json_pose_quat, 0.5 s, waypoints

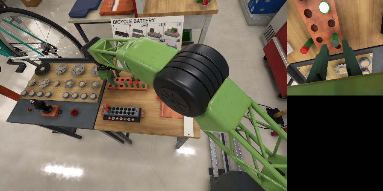R 1107 96 81, 0 0 -100, -64 77 0, 30. Camera 595 225 727, 41 -25 -88, -69 -71 -12
{"arm": {"position": [1.107, 0.096, 0.081], "rotation": [0.000, -0.340, 0.940, 0.000], "gripper": 0.030}}

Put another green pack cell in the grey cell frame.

{"arm": {"position": [1.108, 0.096, 0.053], "rotation": [0.001, -0.340, 0.940, -0.001]}}
